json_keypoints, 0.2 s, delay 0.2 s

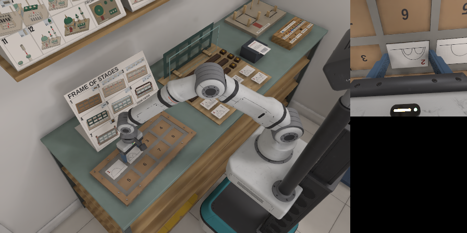R 506 430 24, 0 0 -100, -8 100 0, 81. Base. Camera -80 797 1129, 42 -46 -78, -72 -69 2
{"arm": {"points": [505.5, 430.4, 144.3, 510.3, 380.0, 24.3, 501.9, 480.8, 24.2]}, "base": [0.0, 0.0, 0.000]}

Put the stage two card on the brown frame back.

{"arm": {"points": [505.7, 430.4, 154.5, 510.7, 374.0, 34.5, 501.9, 486.8, 34.5]}, "base": [-0.1, 0.0, 0.000]}
